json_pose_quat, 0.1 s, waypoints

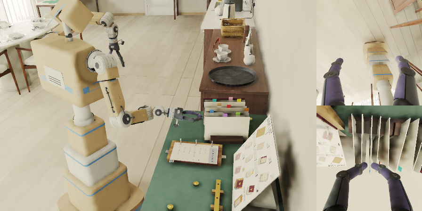R 381 -604 133, 59 -79 -17, 80 60 -1, 7, tips 0 -12 146, 0 12 146. L 394 111 304, 0 0 -100, 0 -100 0, 126, tips 0 75 146, 0 -74 147. Base. Camera -790 -1430 1007, 63 61 -48, 68 -73 -6
{"right": {"position": [0.381, -0.604, 0.133], "rotation": [0.576, 0.339, 0.684, -0.292], "gripper": 0.007, "thumb": [0.000, -0.012, 0.146], "index": [0.000, 0.012, 0.146]}, "left": {"position": [0.394, 0.111, 0.304], "rotation": [0.001, -1.000, 0.000, 0.001], "gripper": 0.126, "thumb": [0.000, 0.075, 0.146], "index": [0.000, -0.074, 0.147]}, "base": [0.000, 0.000, 0.000]}

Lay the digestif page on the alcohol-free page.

{"right": {"position": [0.399, -0.623, 0.153], "rotation": [0.564, 0.341, 0.695, -0.287], "gripper": 0.008}, "left": {"rotation": [0.000, -1.000, 0.000, 0.001]}}
